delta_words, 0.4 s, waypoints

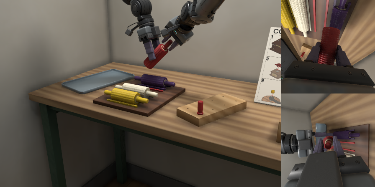R 105 248 1220, -34 63 70, 62 71 -34, 31. L 52 304 1245, 26 92 -28, 57 9 82, 46. Base. Camera 459, -1 35 94, 100 3 0

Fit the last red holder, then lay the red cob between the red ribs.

R right 26 up 25 near 23 tipnear 1 tipright 1 L right 0 tipaway 0 close 10 B500500500
